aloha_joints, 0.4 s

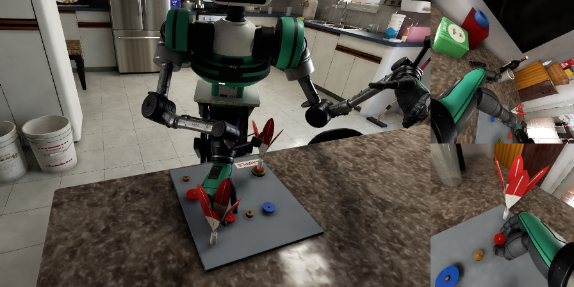R joints 47 10 -50 85 2 -77 93, 612 13 29, 24 37 -90, 83 -56 -1, 23, tips 15 20 124, 15 72 125, 6 44 74, -10 40 66, -21 39 60. L joints 19 30 43 115 79 -82 65, 481 381 332, 43 -90 -9, -87 -44 23, 96, tips 15 12 123, 21 -106 124, 4 -106 125, -13 -107 122, -28 -104 102. Torso joints 237. Camera 1073 -42 541, -84 1 -54, -4 100 7
[0.324, 0.516, 0.742, 2.008, 1.387, -1.424, 1.139, 1.00, 0.015, 0.012, 0.123, 0.021, -0.106, 0.124, 0.004, -0.106, 0.125, -0.013, -0.107, 0.122, -0.028, -0.104, 0.102, 0.825, 0.168, -0.877, 1.484, 0.028, -1.344, 1.617, 0.24, 0.015, 0.020, 0.124, 0.015, 0.072, 0.125, 0.006, 0.044, 0.074, -0.010, 0.040, 0.066, -0.021, 0.039, 0.060, 0.237]

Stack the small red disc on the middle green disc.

[0.324, 0.515, 0.742, 2.008, 1.387, -1.424, 1.139, 1.00, 0.015, 0.012, 0.123, 0.021, -0.106, 0.124, 0.004, -0.106, 0.125, -0.013, -0.107, 0.122, -0.028, -0.104, 0.102, 0.820, 0.168, -0.879, 1.481, 0.023, -1.338, 1.620, 0.13, 0.015, 0.027, 0.124, 0.015, 0.063, 0.126, 0.006, 0.044, 0.073, -0.010, 0.041, 0.065, -0.021, 0.039, 0.060, 0.237]
